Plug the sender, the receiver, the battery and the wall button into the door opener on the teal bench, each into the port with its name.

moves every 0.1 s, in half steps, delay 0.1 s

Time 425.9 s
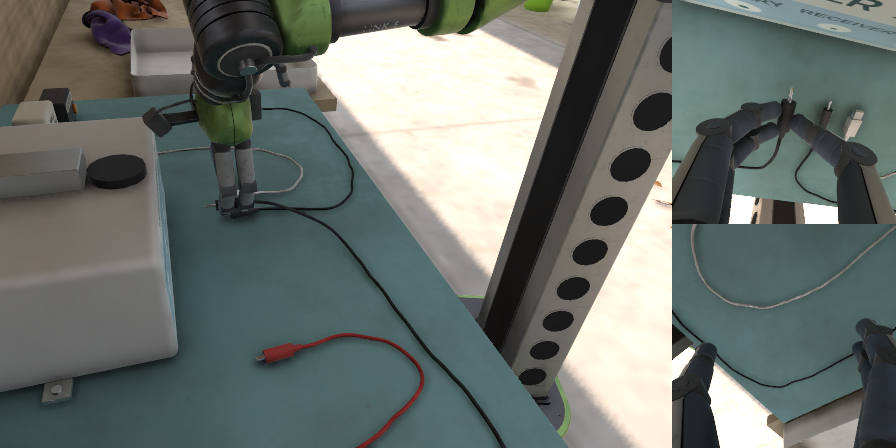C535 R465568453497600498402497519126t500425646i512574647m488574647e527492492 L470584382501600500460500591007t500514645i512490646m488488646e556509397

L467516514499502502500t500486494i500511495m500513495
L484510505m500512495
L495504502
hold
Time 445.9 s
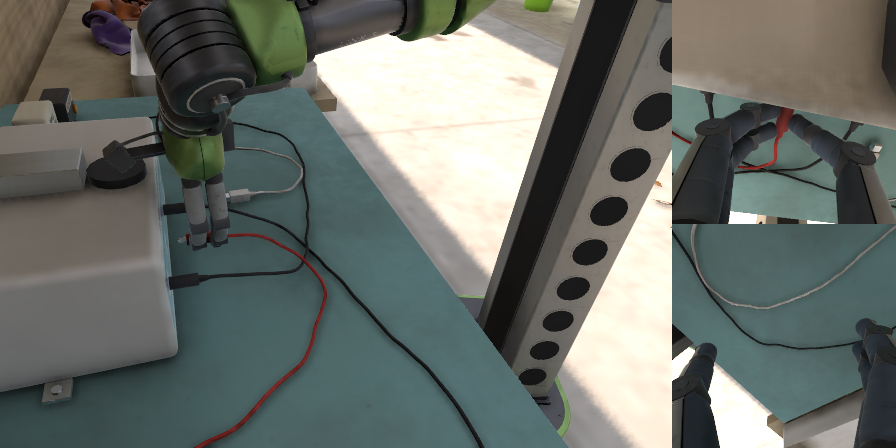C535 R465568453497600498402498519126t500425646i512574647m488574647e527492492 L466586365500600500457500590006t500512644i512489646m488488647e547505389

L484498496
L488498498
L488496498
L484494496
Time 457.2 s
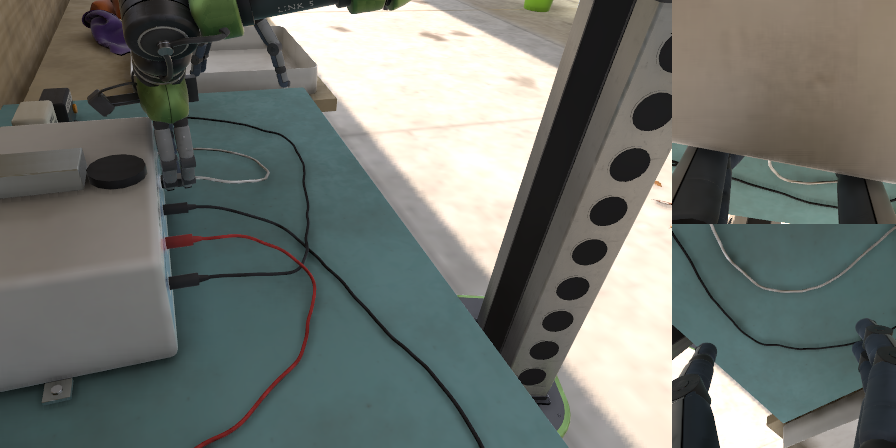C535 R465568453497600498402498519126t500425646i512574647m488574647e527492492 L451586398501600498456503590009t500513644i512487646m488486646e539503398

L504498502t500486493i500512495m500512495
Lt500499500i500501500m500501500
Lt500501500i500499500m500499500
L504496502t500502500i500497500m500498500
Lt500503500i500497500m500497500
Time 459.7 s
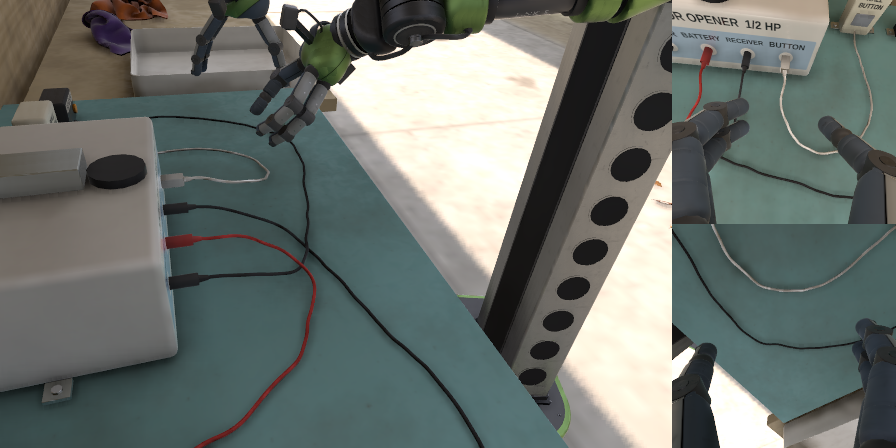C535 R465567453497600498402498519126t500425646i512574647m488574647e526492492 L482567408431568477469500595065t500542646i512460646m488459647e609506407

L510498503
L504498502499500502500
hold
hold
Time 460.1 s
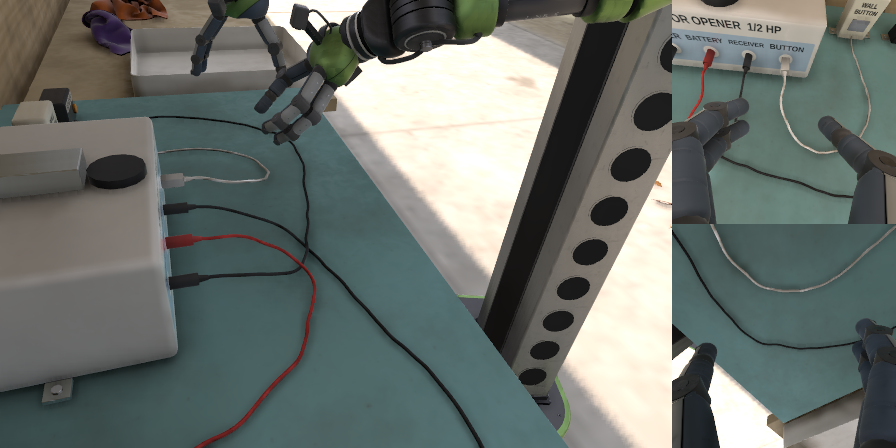C535 R465568453497600498402498519126t500425646i512574647m488574647e526492492 L483567408429567477469500595065t500542646i512460646m488459647e611506406

hold
hold
hold
hold
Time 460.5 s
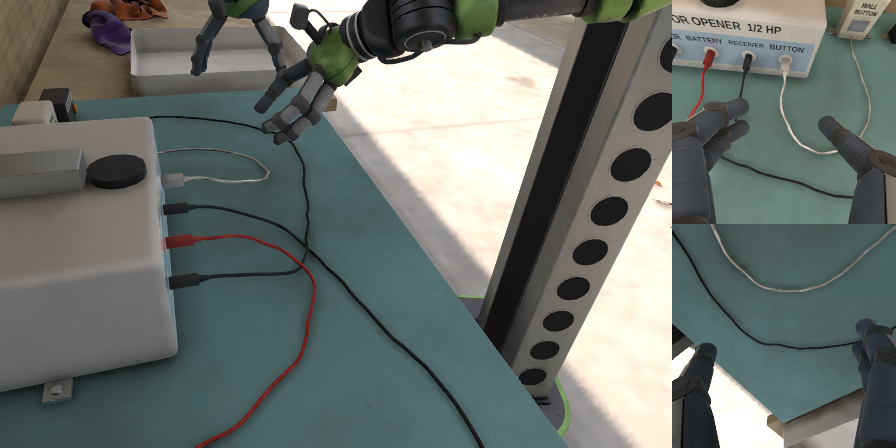C535 R465568453497600498402498519126t500425646i512574647m488574647e527492492 L483567408429567477469500595065t500542646i512460646m488459647e611506406

hold
hold
hold
hold
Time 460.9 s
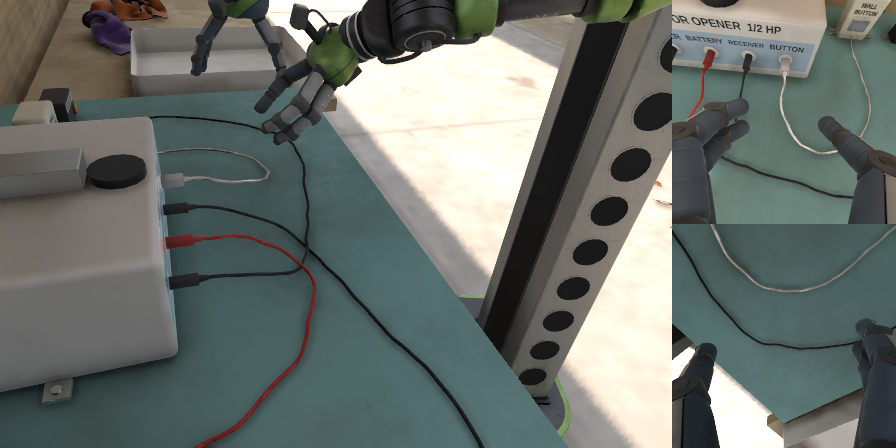C535 R465568453497600498402498519126t500425646i512574647m488574647e527492492 L483567408429567477469500595065t500542646i512460646m488459647e611506406

done
